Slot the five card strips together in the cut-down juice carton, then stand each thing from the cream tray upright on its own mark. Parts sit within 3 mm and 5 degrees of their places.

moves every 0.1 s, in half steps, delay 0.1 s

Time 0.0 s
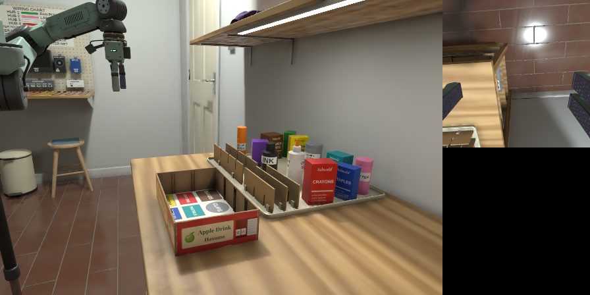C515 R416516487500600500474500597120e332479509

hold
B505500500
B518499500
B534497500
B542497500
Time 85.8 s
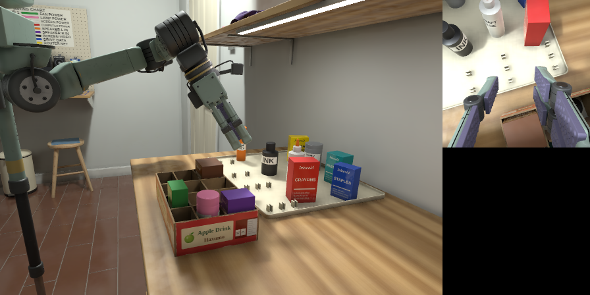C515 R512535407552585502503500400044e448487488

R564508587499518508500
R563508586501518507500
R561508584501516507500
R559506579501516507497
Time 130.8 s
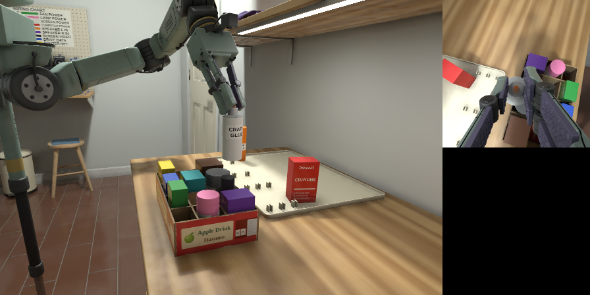C515 R502512382530581450414500448019e446488491

R445494441500536500500
R459508451500538503500
R472522463500538503500
R483540472501536501500
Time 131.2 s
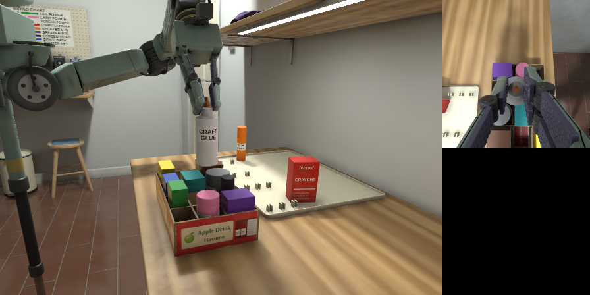C515 R493513372516582445404499470019e450490486

R490550480503534500500
R495552488500524500500
R498548494499514499500
R499528499499506499500
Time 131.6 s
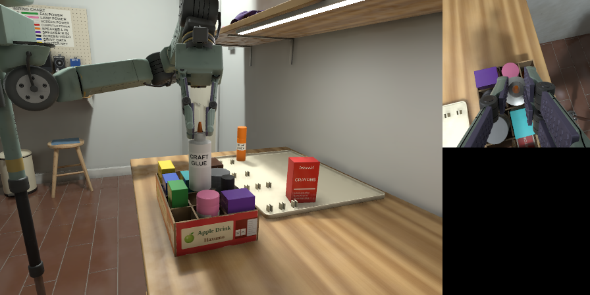C515 R491523368504582443400499491019e455499483

hold
hold
hold
R501510501
R500522503e500524506
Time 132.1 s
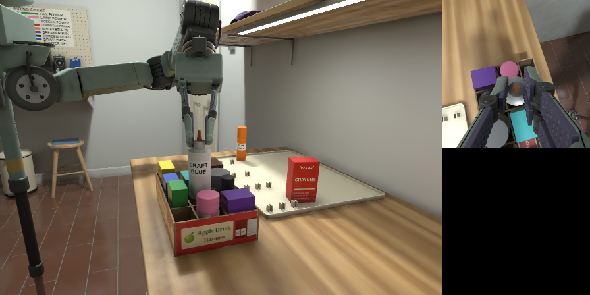C515 R491526368504582443400500493019e455502483

R500534503e500530506
R501542501e498528507
R500548500e497526508
R500548500e495522510
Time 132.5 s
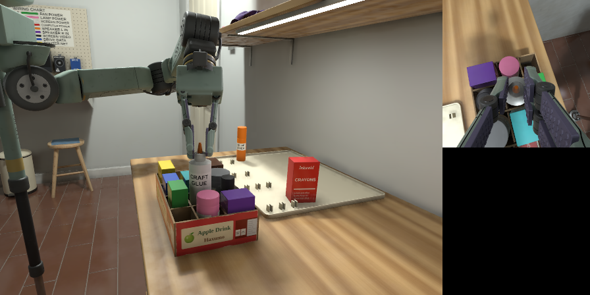C515 R491534369504582443400500493019e455508484

R500538500
R500524500
hold
hold
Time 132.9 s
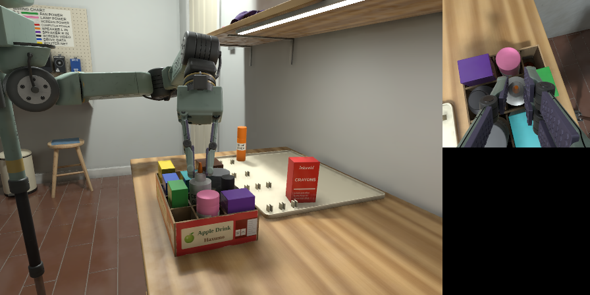C515 R491541369504582443400500493019e455511485

R500502500500500500510
R500502500500500500507
R500502500
hold
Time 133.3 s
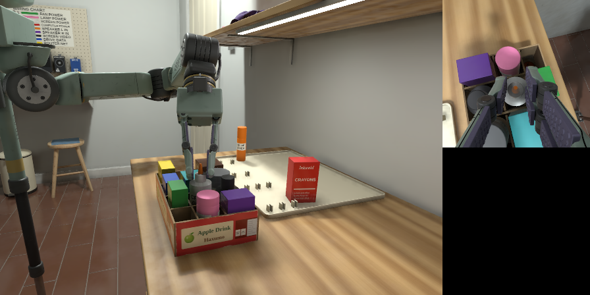C515 R491541369504582443400500493026e454511485

R500498500
R500484503
R504470510
R511472536497500500500
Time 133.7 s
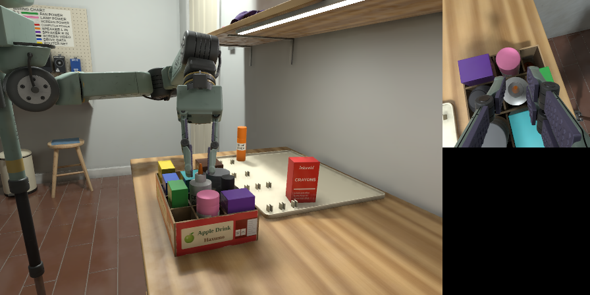C515 R491538370504582443400500493026e454509485

R517482565497500500504
R523492586496500501500
R525496595494500500506
R527496599494500500500
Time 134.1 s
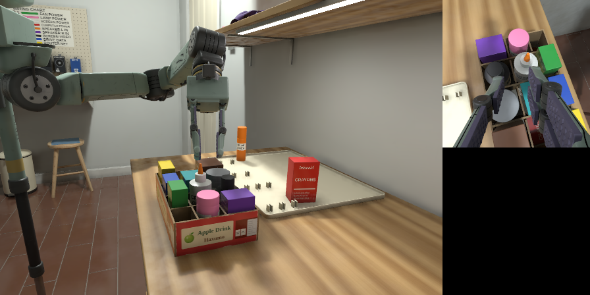C515 R495535384504580441400500493031e449511493

R528496601494500500500
R527498599
R528498601497500500504
R528496598496500501500
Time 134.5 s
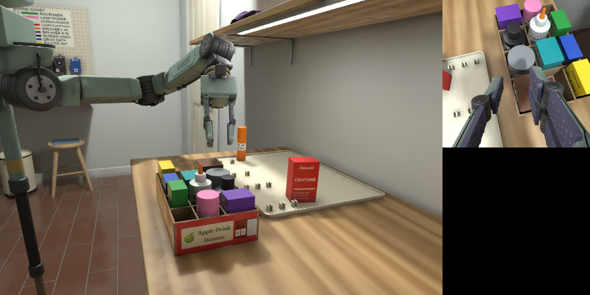C515 R502535408505578437400500493035e436518504

R528496601494500500503
R527496597
R527496599497500500500
R527498597496500501500
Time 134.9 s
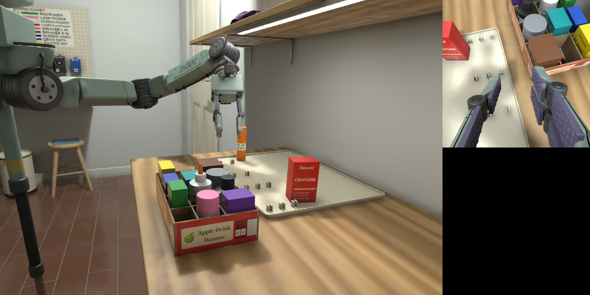C515 R507534430505575434400500493038e430521509

R528498601494500500505
R528496598
R529496600497500500504
R529496600497500500500
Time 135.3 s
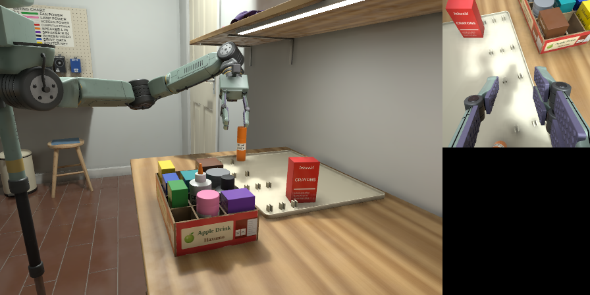C515 R512533449505573432400500493044e428522510

R525496595497500500500
R521496575497500500500
R518498556
R510500529500500500500
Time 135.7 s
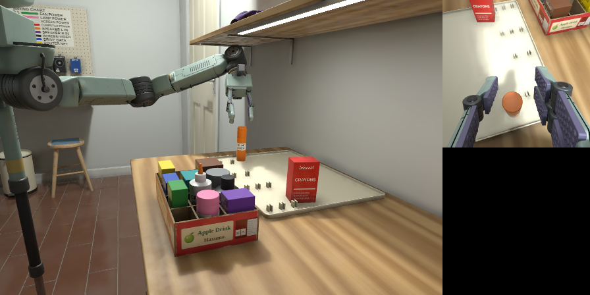C515 R518532469504571429400500493045e430519509

hold
hold
hold
R501514499
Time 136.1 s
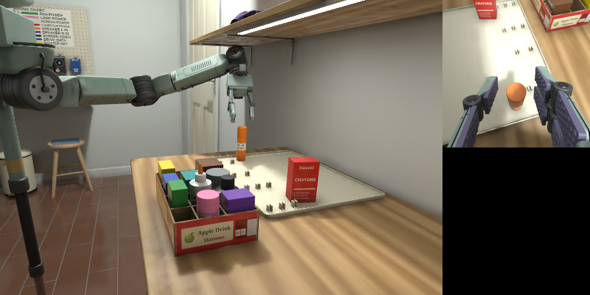C515 R518532470505571429400500493045e430518509

R500530497
R500540497
R499540499
R500532500
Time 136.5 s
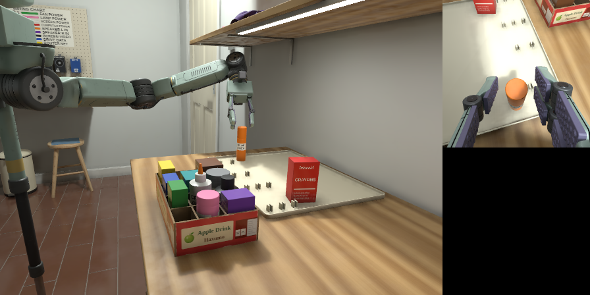C515 R518540470505571429400500493045e429522509

R500522500500500500474
R501512499
R500504500
hold
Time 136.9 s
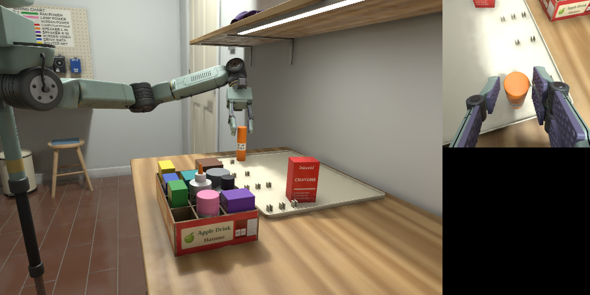C515 R518543470505571429400500493033e428524509

R500500500
hold
hold
hold
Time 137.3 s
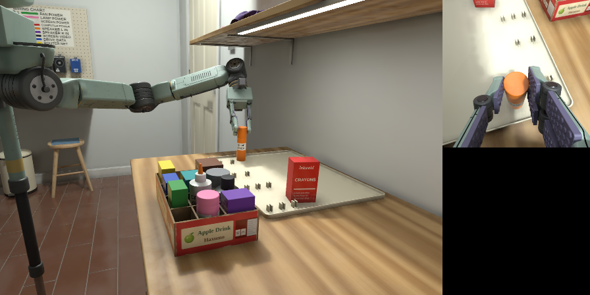C515 R518543470505571429400500493028e428524509

hold
R497482487
R492462473
R482450444493498501500
R475450418484498503500
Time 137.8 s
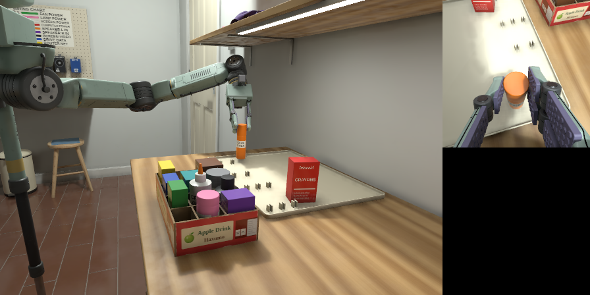C515 R517539467505571430400500493028e428523510

R470452403480500504500
R469454405480502504500
R469452405481500503500
R470452403481500503500
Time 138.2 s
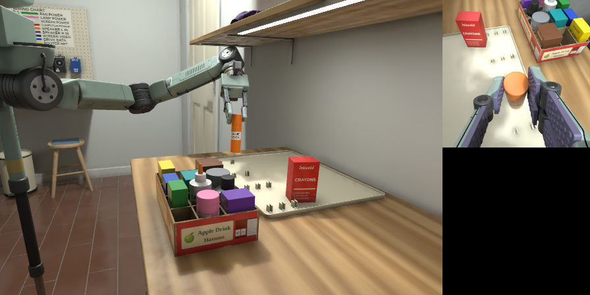C515 R511527445503561421400496493028e427526510

R470454403483500502500
R470456403486500502500
R469460402
R468466397499502499500
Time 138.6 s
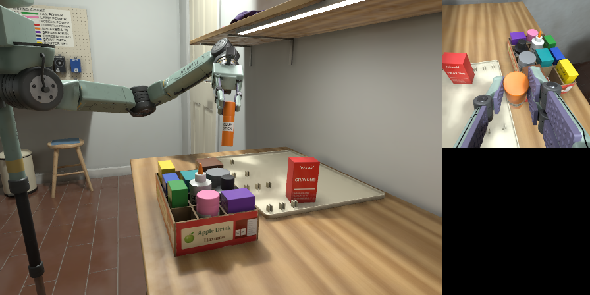C515 R504517424503552415400494493028e430527508

R466472399506500498500
R466476399510500499500
R466476399513500499500
R466476399514500498500
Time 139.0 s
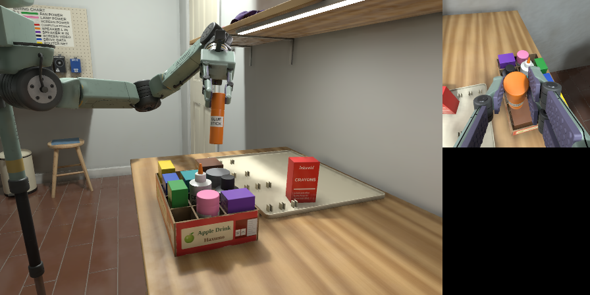C515 R498512404503556417400495493028e435521505

R466476399516500497500
R466478399514500495500
R466482399513500497500
R469492399511500498500
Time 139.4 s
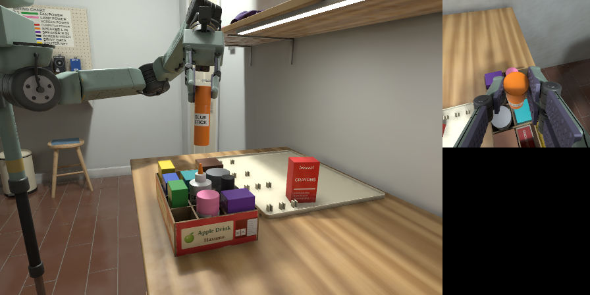C515 R490507379504566425400498493028e447502494

R476518404509500498500
R485548414506500498500
R494576433
R500588452
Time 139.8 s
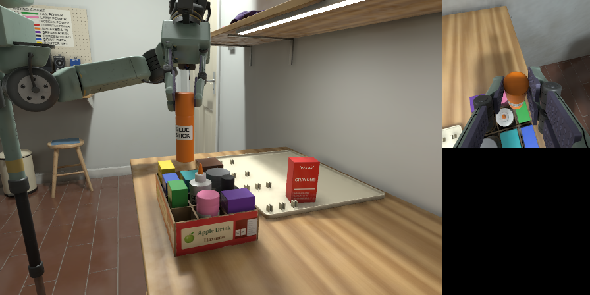C515 R485511361504571429400499493028e453496485

R503576476
R503556495
R501530501
hold
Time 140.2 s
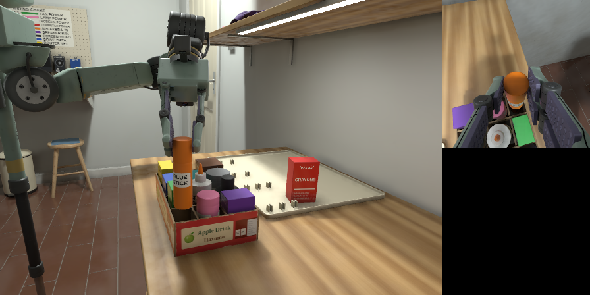C515 R485526354505571429400500493028e456502482

hold
R501500501
hold
hold
R500510500
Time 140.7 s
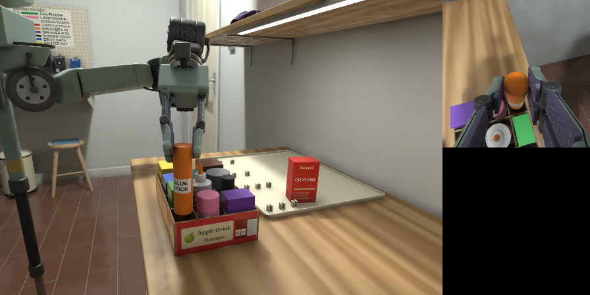C515 R485528355505571429400500493028e456502482

R500522500
R501534501
R501542501
R500548500
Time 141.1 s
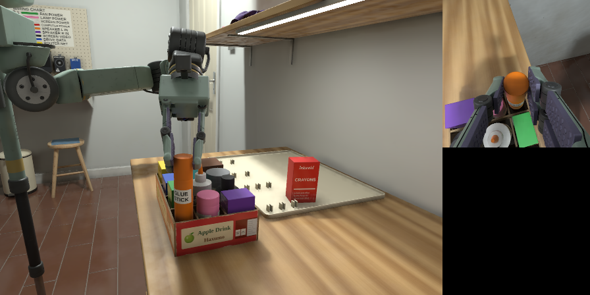C515 R486534355505571429400500493028e455506483

R497548500
R499538501
R500524500
R500510500
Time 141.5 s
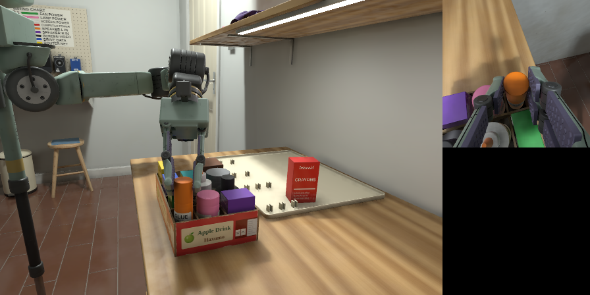C515 R485543355505570429400500493028e455510484

hold
R500502500501500499500
hold
hold
